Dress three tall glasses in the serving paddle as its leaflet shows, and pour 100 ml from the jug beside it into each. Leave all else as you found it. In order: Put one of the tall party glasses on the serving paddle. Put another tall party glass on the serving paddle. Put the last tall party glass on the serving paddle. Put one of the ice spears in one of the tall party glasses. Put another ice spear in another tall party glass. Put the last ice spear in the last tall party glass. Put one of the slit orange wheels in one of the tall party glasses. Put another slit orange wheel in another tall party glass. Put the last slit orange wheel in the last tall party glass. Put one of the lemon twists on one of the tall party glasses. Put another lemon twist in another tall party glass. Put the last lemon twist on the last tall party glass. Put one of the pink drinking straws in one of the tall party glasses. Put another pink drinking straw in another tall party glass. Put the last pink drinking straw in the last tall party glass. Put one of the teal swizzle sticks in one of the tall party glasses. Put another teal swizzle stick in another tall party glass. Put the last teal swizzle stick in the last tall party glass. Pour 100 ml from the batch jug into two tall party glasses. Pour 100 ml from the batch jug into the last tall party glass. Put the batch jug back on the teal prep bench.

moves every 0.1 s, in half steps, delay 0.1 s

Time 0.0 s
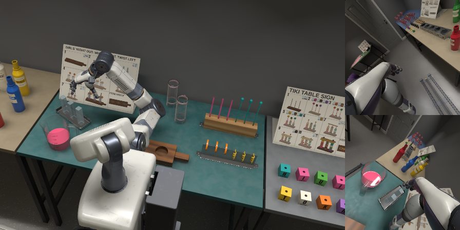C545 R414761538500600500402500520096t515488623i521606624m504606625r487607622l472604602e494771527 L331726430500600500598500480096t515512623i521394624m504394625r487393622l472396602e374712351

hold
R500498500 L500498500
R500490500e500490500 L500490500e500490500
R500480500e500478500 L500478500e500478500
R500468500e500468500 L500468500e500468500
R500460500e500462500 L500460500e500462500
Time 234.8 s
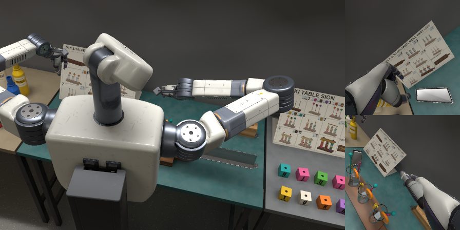C545 R510741505490599503478495597000t560599578i524600613m504615620r485616614l461606597e596670452 L388741555500600500477500403027t515482624i515424626m507456574r490460566l479461559e340683461

Rt503498501
Ri500499499r500496498l501495497
hold
B500504498
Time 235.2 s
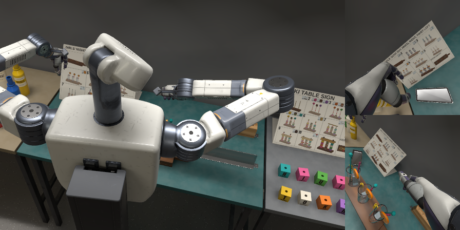C545 R510741505490599503478495597000t564596580i523581605m505585611r486580607l468570593e596670452 L388741555500600500477500403027t515482624i515424626m507456574r490460566l479461559e340683461

B501510494
B503518489
B504526484
B504535480
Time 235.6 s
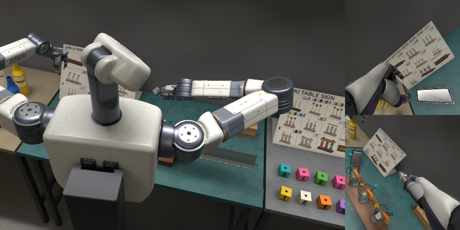C545 R510741505489599503479495598000t564596580i523580605m505584611r487578606l468569591e593670450 L388740556500600500476500403027t515482624i515424626m507456574r490460566l479461559e337683463

B504542476
B504548472
B504554468
B503559465
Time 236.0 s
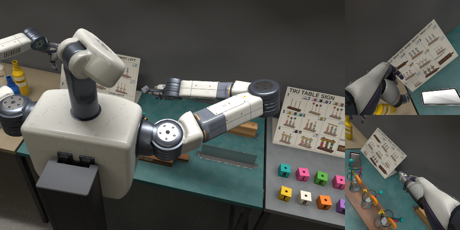C545 R500741505490599504486495599000t564596580i523580605m505584611r487578606l468569591e581670445 L382741565500600500469500405027t515482624i515424626m507456574r490460566l479461559e326683475

B502564463
B500568461
B498571459
B496575457
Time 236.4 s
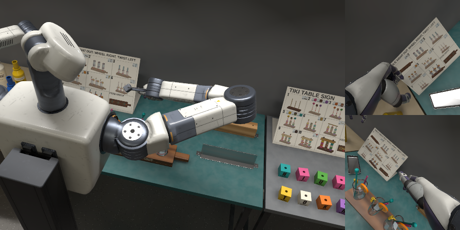C545 R486741504490599505497495600000t564596580i523580605m505584611r487578606l468569591e560670436 L374741576500600500459500409027t515482624i515424626m507456574r490460566l479461559e310683492

B494575457
B491575457
B489574457
B487572458
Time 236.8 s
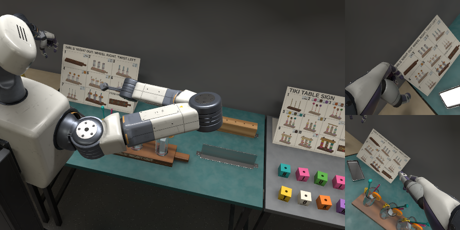C545 R467741502491599506509495599000t564596580i523580605m505584611r487578606l468569591e532670425 L365741587500600500448500415027t515482624i515424626m507456574r490460566l479461559e291683512

B485568460
B484565462
B484560464
B484555467
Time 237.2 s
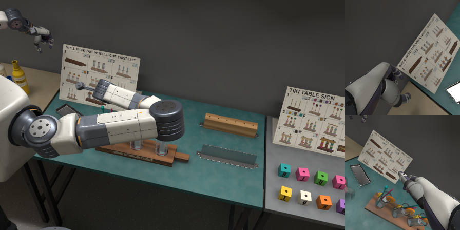C545 R448741498492599507521495598000t564596580i523580605m505584611r487578606l468569591e504670414 L357741595500600500438500421027t515482624i515424626m507456574r490460566l479461559e275683529

B484549470
B485542474
B486536477
B488528482
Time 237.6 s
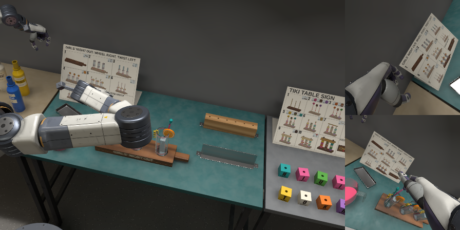C545 R434741495493599507529495596000t564596580i523580605m505584611r487578606l468569591e482670406 L352741599500600500432500427027t515482624i515424626m507456574r490460566l479461559e264683540

B491521486
B495514491
hold
hold
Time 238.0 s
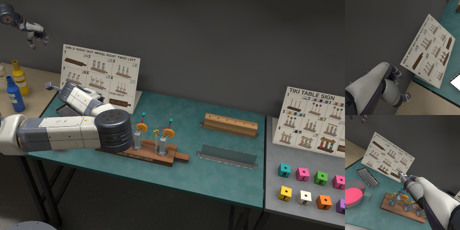C545 R427740493493599508533495594000t564596580i523580605m505584611r487578606l468569591e472670402 L349741600500600500429500430027t515482624i515424626m507456574r490460566l479461559e259683546

hold
hold
hold
hold
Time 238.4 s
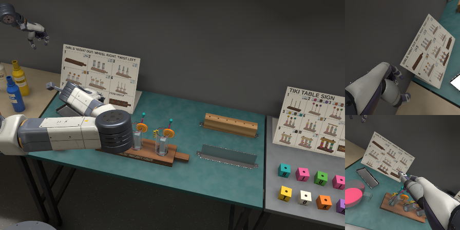C545 R428741493493599508533495594000t564596580i523580605m505584611r487578606l468569591e471670402 L350741600500600500429500430027t515482624i515424626m507456574r490460566l479461559e259683546

hold
hold
hold
hold
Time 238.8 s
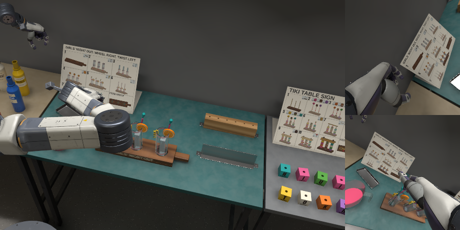C545 R427741493493599508533495594000t564596580i523580605m505584611r487578606l468569591e471670402 L349741601500600500429500430027t515482624i515424626m507456574r490460566l479461559e259683546

hold
R497502503503500508500 L511500489494498500500
R492504503507500515500 L526502476485496499500
R490508505512500526500 L546502458475492499500
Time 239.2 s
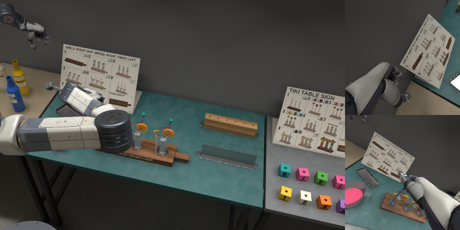C545 R427741493491599508533495594000t564596580i523580605m505584611r487578606l468569591e471670402 L350741600500600498429499430027t515482624i515424626m507456574r490460566l479461559e259683546

R489508507513502533500 L555504446468490499500
R488510508516502538500 L562504438464488499500
R486510508517502539500 L562504438462488498500
R484512509517500539500 L561504440462488498500e549498517
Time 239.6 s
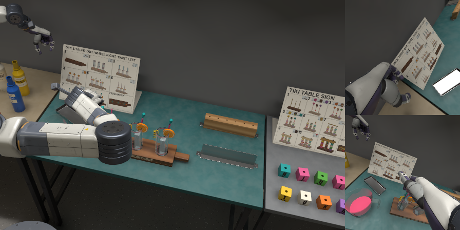C545 R424742495471594517535494593000t564596580i523580605m505584611r487578606l468569591e472675396 L360741589502598478433485427027t515482624i515424626m507456574r490460566l479461559e267683549

R483512511517500539500e500530478 L563506441463488497500
R483512511517502539500e497528484 L563504441463488497500
R484512509516502538500e497536484 L562506438462488498500
R485514507516502538500e496548483 L563508436462488498500
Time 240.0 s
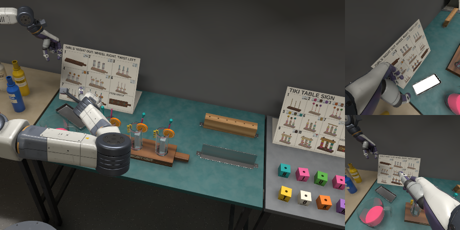C545 R419744497448581528537493592000t564596580i523580605m505584611r487578606l468569591e471681391 L373742576507589454439467428027t515482624i515424626m507456574r490460566l479461559e277683552

R484512509517502539500 L563506436463488497500
R484514509517502539500 L562508438463488497500
R481514510516502538500 L562508438462488498500
R481514510516500538500 L563508436462488498500
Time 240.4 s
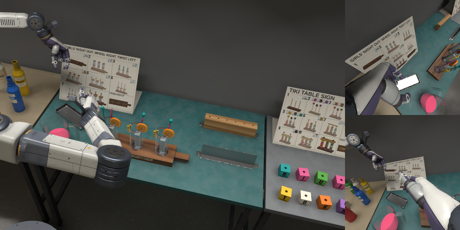C545 R416746499431563535540493591000t564596580i523580605m505584611r487578606l468569591e470692388 L385743564512576436444452433027t515482624i515424626m507456574r490460566l479461559e287687554

R481514510517500539500 L560508437463488497500
R484514509517502539500 L560508437465488497500
R482514508517504539500 L561508435463488497500e544528495
R481514510516502536500 L562508434463488497500
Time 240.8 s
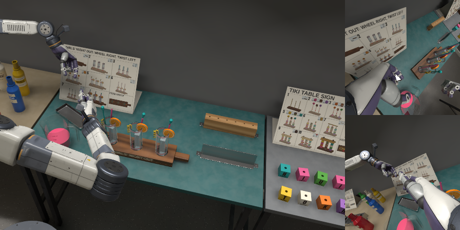C545 R411748502416535542542493590000t564596580i523580605m505584611r487578606l468569591e466707387 L399744549520554418449434445027t515482624i515424626m507456574r490460566l479461559e296693553

R479516511516502536500 L561510435462488498500
R479516511516502538500 L563514436462488498500
R481518512515502540500 L561520442465488497500
R480526518517502539500 L558546454467488498500
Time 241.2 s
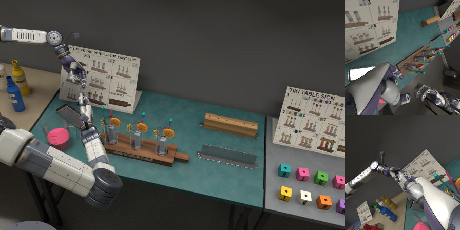C545 R407749504411507545545495589000t564596580i523580605m505584611r487578606l468569591e461720388 L412745535528530409452422460027t515482624i515424626m507456574r490460566l479461559e305700552

R480540529516500536500 L553572473471490498500e552562470
R488562543513500528500 L539594500481494499500
R497576552507500520500 L522600521492496499500
R502568546 L511600532
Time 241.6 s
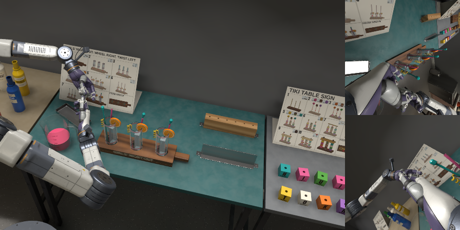C545 R404756509413480545546496588000t564596580i523580605m505584611r487578606l468569591e454733397 L423757529534512407453416473027t515482624i515424626m507456574r490460566l479461559e316712546

R503544531 L507590533
R503522514 L505570526
R501508503 L503546514
L502522507
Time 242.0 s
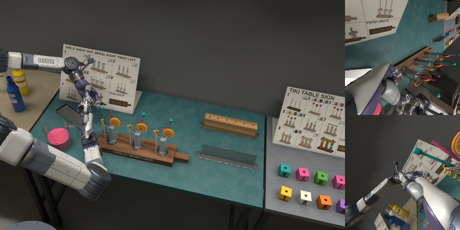C545 R404766516414476545547497588000t564596580i523580605m505584611r487578606l468569591e449739406 L424775535534510407453416474027t515482624i515424626m507456574r490460566l479461559e326721538

L500508504
hold
hold
hold
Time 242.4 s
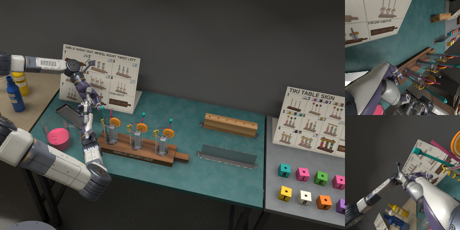C545 R404766516414476545547497588000t564596580i523580605m505584611r487578606l468569591e449739406 L425778536534511407453416473027t515482624i515424626m507456574r490460566l479461559e328722536

hold
hold
R498518499
R496536499
R494550500
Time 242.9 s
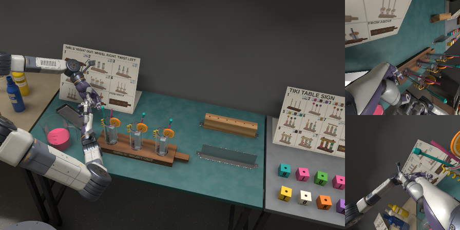C545 R404767516414476545547497588000t564596580i523580605m505584611r487578606l468569591e449740406 L425778536535511407453416473027t515482624i515424626m507456574r490460566l479461559e328722536

R494552500
R494554500
R494554498
R494552500
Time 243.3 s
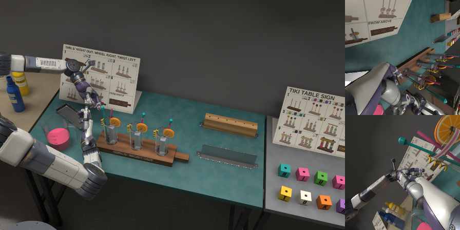C545 R403778516414476545547497588000t564596580i523580605m505584611r487578606l468569591e444744410 L425778536535511407453416473027t515482624i515424626m507456574r490460566l479461559e328722536

R490550498
R485536501
R478522500
R476510502
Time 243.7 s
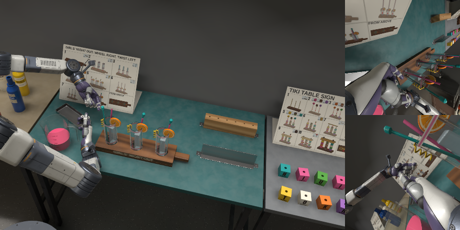C545 R401787516414476545547497588000t564596580i523580605m505584611r487578606l468569591e439748414 L425778536535511407453416473027t515482624i515424626m507456574r490460566l479461559e328722536

R477508500
R485504499
hold
R500500500
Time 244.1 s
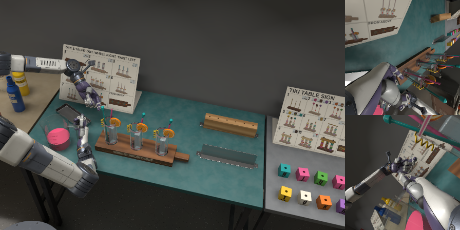C545 R397789516414476545547497588000t564596580i523580605m505584611r487578606l468569591e436750414 L425778536535511407453416473027t515482624i515424626m507456574r490460566l479461559e328722536

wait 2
R496500500i499487493m500485492r501486492l502489493
R489500500
R487500499i500488492m500486492r501487492l501490493
R487500499i500490491m500489490r500490490l501492492
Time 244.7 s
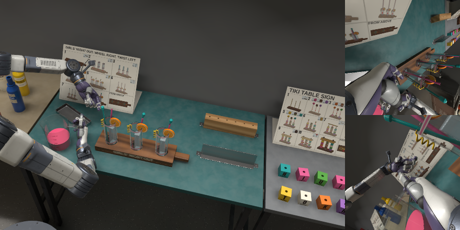C545 R396789516414476545547497588000t564596580i522570599m505573605r487567600l470560586e436750414 L425778536535511407453416473027t515482624i515424626m507456574r490460566l479461559e328722536

Ri500491491m500490490r500491490l500493491
Ri500492490m500491489r500492489l500494491
Ri500494490m500493489r500494489l500496491
Ri500494490m501494489r501494489l501496491
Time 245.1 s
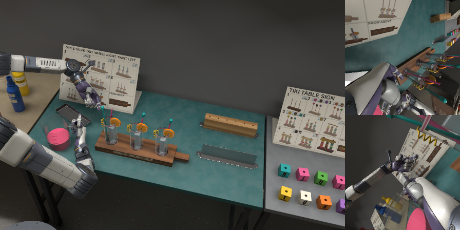C545 R394789516414476545547497588000t564596580i522559588m504560593r487556587l470551575e436750414 L425778536535511407453416473027t515482624i515424626m507456574r490460566l479461559e328722536

Ri500494489m500493488r500494489l500496491
Ri500494489m500493488r500494488l500496491
Ri500495489m500494488r500495488l500497491
Ri500500501m500501500r500500501l500500501
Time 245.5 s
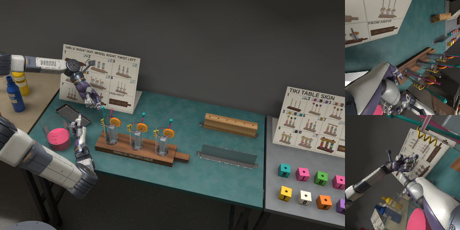C545 R394789516414476545547497588000t564596580i522551574m505551577r488548573l471546564e436750414 L425778536535511407453416473027t515482624i515424626m507456574r490460566l479461559e328722536

Ri500501500m500501500r500501500l500500501
Ri500500499m500500499r500501500l500500501
Ri500500499m500500499r500500499l500501500
Rl500501500
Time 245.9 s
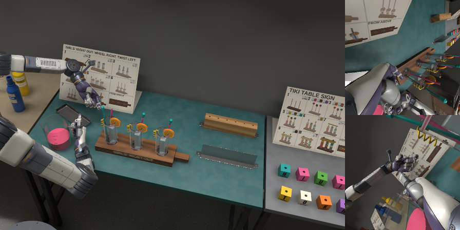C545 R394789516414476545547497588000t564596580i522550571m505550574r488547569l471545562e436750414 L425778536535511407453416473027t515482624i515424626m507456574r490460566l479461559e328722536

Ri500500499m500500499r500501500
R500498500r500500498l500499499
R500496500l500499499
R500492500i500500499m500500499
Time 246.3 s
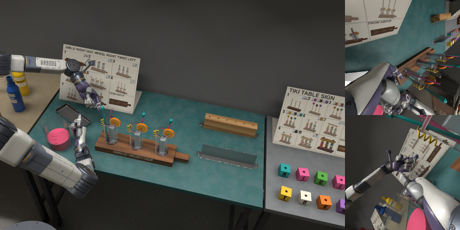C545 R394789516414476545547497588000t564596580i522550570m505550572r488547568l471546561e436750414 L425778536535511407453416473027t515482624i515424626m507456574r490460566l479461559e328722536

R500488500i500500499m500500499r500500499
R500482500
R500474500t499500500
R500468500t498501500
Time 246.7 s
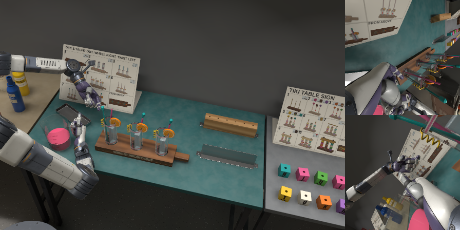C545 R394787516414476545547497588000t564596580i522549570m505550571r488547567l471545561e437750413 L425778536535511407453416473027t515482624i515424626m507456574r490460566l479461559e328722536

R502468501i500500499m500500499
R499472502t497502499r500500499
Rt498501499m500500499
R498492499i501500498m500500498r500500499
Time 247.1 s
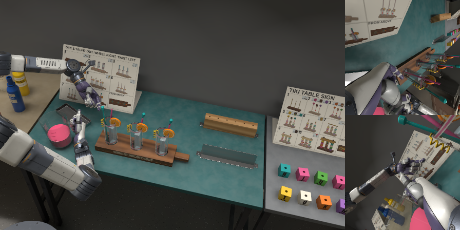C545 R394781516414477545547497588000t561598579i522548571m505550570r488547566l471545561e439748411 L425778536535511407453416473027t515482624i515424626m507456574r490460566l479461559e328722536

Rt498501500r500500499
Rt496501499i501501496m500500497r500500498l500500499
Ri500501496m500500497r500500498
R500498500499500504500i500501496m500500497r500500498l500500499
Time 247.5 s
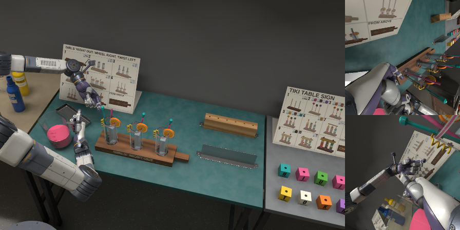C545 R394781516414477545547497588000t558599579i523547570m505550567r488547564l471545561e440748410 L425778536535511407453416473027t515482624i515424626m507456574r490460566l479461559e328722536

Rt497501499i500501496m500500497r500500498l500500499
R498498499499500502500r500500498
R498498499i500501497m500500497r500500498l500500499
R498496499499502502500i500500497r500500498l500500499
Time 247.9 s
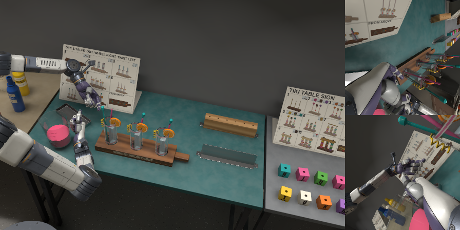C545 R394781516414476545547497588000t555600577i522547568m505549564r488547562l471545559e440748410 L425778536535511407453416473027t515482624i515424626m507456574r490460566l479461559e328722536

R499494497499504502500m500501497r500500498
R499490491497508501500m500501497r500500498l500500499
R501484487496514500500i501500497
R499478480495520502500r500500498l500500499
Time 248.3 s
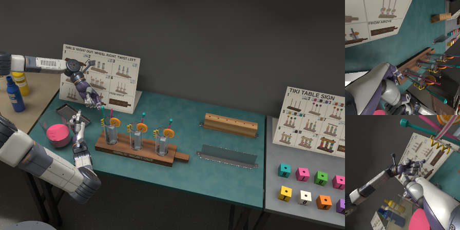C545 R394780515415476547549497587000t554600577i522546567m505549563r488547560l471545558e439748408 L425778536535511407453416473027t515482624i515424626m507456574r490460566l479461559e328722536

R498472476495526502500m500501497l500500499
R498466471493532502500i500500497r500500498
R498462467493536502500m500501497l500500499
R500462466491538501500r500501498e433524411
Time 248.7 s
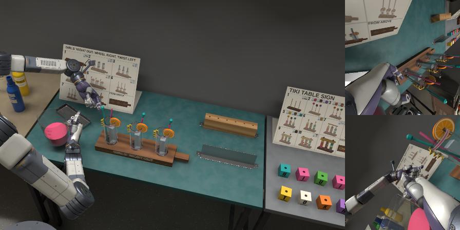C545 R395775512425478562563501577000t554600577i523545565m505549562r488546559l471545557e436751395 L425778536535511407453416473027t515482624i515424626m507456574r490460566l479461559e328722536

R505466465491538501500t502499501i500500497m500501497l500500499e417524415
R508470467489538500500t505498501r500501498e402524420
R513474466489538500500t508497502l500500499e383522426
R518478468488538498500t508497502i500500497m500501497e370518436
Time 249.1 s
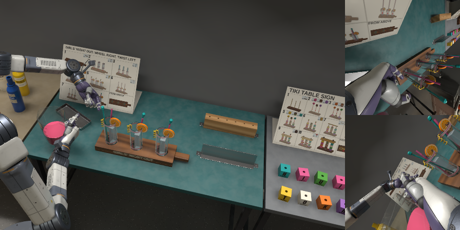C545 R397768505446485583583505555000t557599578i522544564m505548561r488546558l471545556e420755377 L425778536535511407453416473027t515482624i515424626m507456574r490460566l479461559e328722536

R523482468488538498500r500501498l500500499e361512449
R527484468487536495500e351504463
R527484468487538495500l500500499e351496476
R527486468486538497500i501500497m500501497r499501498
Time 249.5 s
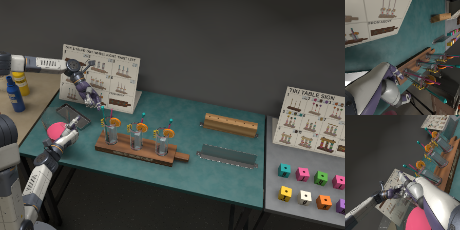C545 R403765498468494595595505532000t565596580i522544563m505548561r488546557l471545555e393758366 L425778536535511407453416473027t515482624i515424626m507456574r490460566l479461559e328722536

R527486469486538497500t499500500l500500499e383488498
R527486469486536497500
R528486470487536495500r500501498e434486505
R528486470487538495500l500500499e452488508
